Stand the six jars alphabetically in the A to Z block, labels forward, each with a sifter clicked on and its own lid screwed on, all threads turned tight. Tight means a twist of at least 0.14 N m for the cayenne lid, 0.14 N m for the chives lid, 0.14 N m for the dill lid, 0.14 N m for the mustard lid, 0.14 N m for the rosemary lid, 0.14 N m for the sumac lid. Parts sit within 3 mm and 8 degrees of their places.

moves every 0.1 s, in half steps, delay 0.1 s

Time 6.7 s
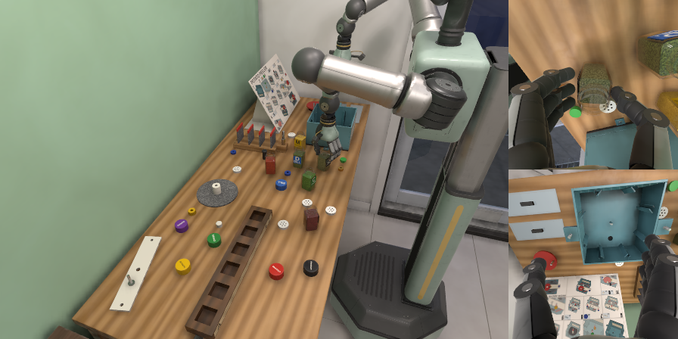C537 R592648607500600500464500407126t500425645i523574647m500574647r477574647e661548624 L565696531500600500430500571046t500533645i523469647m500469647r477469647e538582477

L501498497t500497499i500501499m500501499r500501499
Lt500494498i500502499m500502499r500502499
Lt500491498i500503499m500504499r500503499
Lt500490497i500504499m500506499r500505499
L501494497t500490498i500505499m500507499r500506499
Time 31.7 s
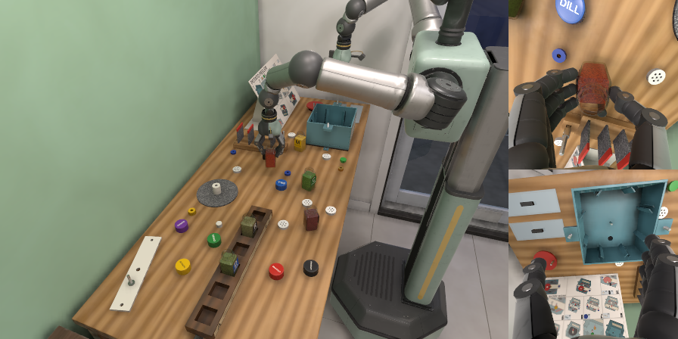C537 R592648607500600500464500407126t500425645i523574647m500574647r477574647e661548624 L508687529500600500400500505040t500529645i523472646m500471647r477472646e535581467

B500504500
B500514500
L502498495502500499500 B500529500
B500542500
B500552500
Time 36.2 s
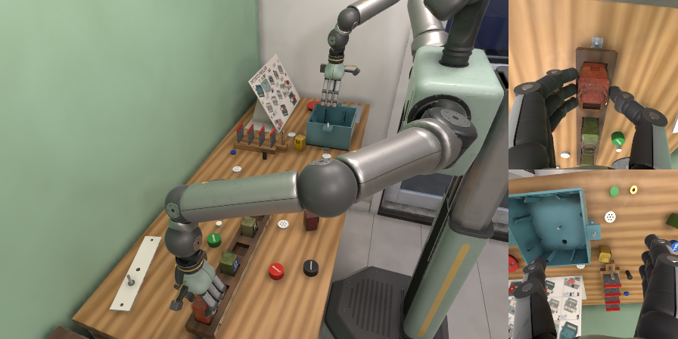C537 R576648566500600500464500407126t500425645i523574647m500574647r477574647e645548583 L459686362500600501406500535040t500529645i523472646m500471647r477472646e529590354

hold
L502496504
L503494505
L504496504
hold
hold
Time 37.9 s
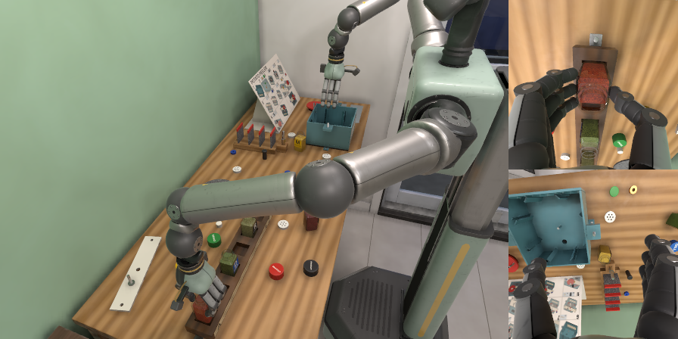C537 R576648565500600500464500407126t500425645i523574647m500574647r477574647e645548583 L459689364500600501407500537040t500529645i523472646m500471647r477472646e528591355

L503506501
L503506501
L503508501
L503508501
L503506501
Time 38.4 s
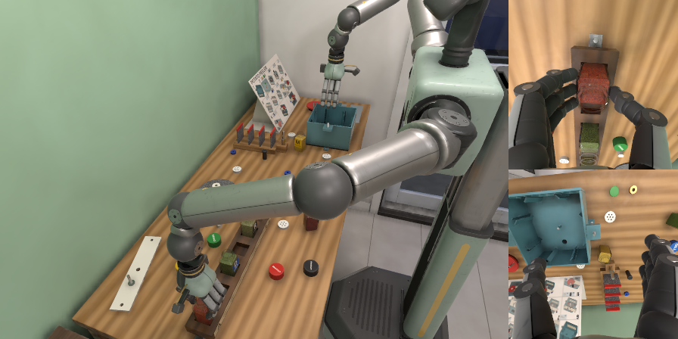C537 R576648565500600500464500407126t500425645i523574647m500574647r477574647e645548583 L459692364500600501407500537040t500529645i523472646m500471647r477472646e528593356

L504506503e496516502
L504508503
L504508498
L504496500
L504496498
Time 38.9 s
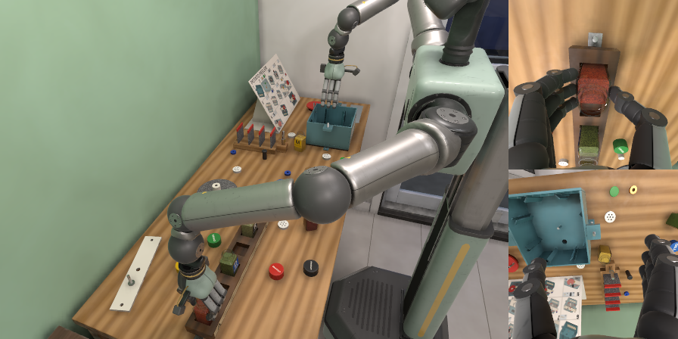C537 R576648566500600500464500407126t500425645i523574647m500574647r477574647e644548583 L459694365500600501407500537040t500529645i523472646m500471647r477473646e528595355

hold
hold
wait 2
R503498501 Lt500492499i500503500m500506499r500503500
L502500499t500497500i500501500m500502500r500501500
Lt500501500i500499500m500499500r500499500
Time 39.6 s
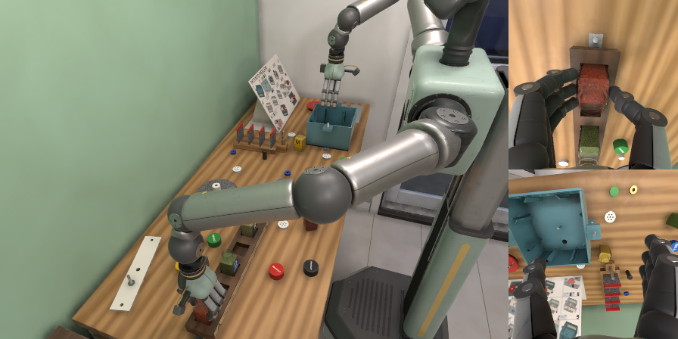C537 R576648566500600500464500407126t500425645i523574647m500574647r477574647e644548583 L459693364500600501407500537041t500529645i523472646m500471647r477472646e528595355

hold
L504498500t500501500i500499500m500499500r500499500
L504494500t500501500i500499500m500499500r500499500
L503482501t500503500i500497500m500497500r500497500
L503464501t500507500i500493500m500494500r500493500
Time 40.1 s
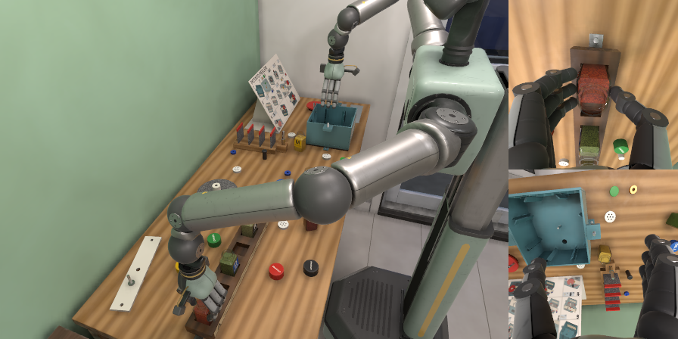C537 R576648566500600500464500407126t500425645i523574647m500574647r477574647e644548583 L459692364500600501407500537045t500532645i523470646m500469647r477471646e528594355

L504440504t500508500m500494500r500493500
L512422510t500506500
L527432527500496500500t500503500r500497500
L548456545499492498500
L566480565499490498500i500499500
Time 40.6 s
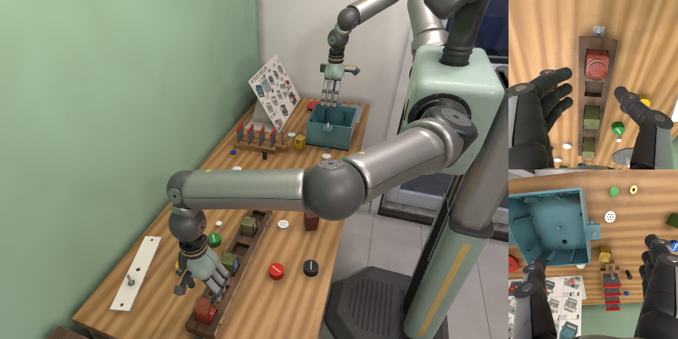C537 R576648566500600500464500407126t500425645i523574647m500574647r477574647e644548583 L464677370500600500406500534057t500538645i523464646m500464647r477464646e532588350

L578492579500486500500e524496472
L582496582500484500500e518488482
L585498585500486500500e511490490
L587500584499486498500e502496499
L585500585501486497500e496498504
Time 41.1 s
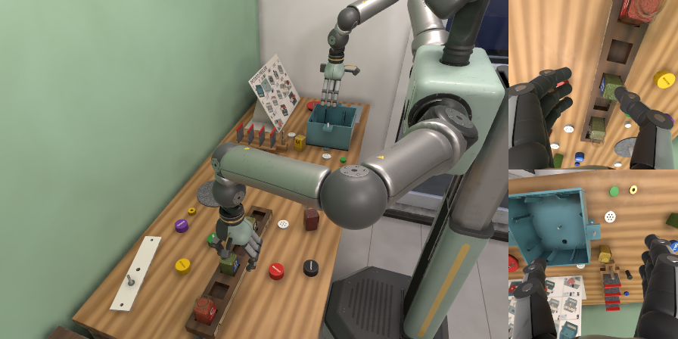C537 R576648566500600500464500407126t500425645i523574647m500574647r477574647e644547583 L484676390499600500403499522057t500538645i523464646m500463647r477464646e537587344

L583498586502486499500e490496512
L584498583502484499500e484490522
L585498585502484499500e477476534
L585498585502486499500e471476544
L584498583499486498500e463482552
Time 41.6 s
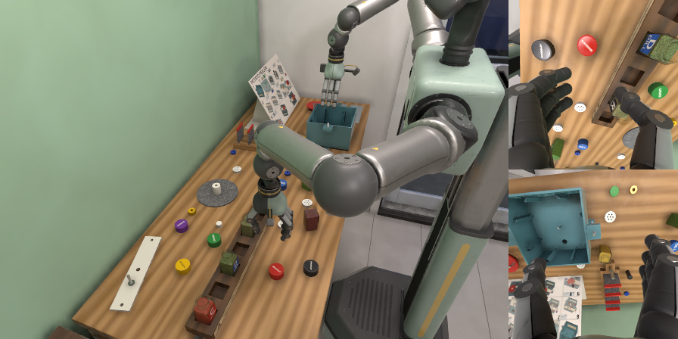C537 R576648566500600500464500407126t500425645i523574647m500574647r477574647e644547583 L509676415499600500400499507057t500538645i523464646m500463647r477464646e533582350

L583500586499484498500e457484566
L583500584502484499500e460482572
L583500584502486499500
L579506577500486500500
L573516573502486499500
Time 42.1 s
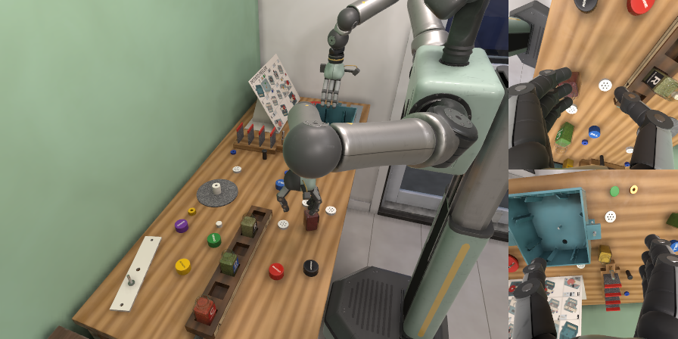C537 R576648566500600500464500407126t500425645i523574647m500574647r477574647e644548583 L531677438499600499400499493057t500538645i523464646m500463647r477464646e522578372

L554524553502490499500
L533528530
L515518512502498499500
hold
L501500497
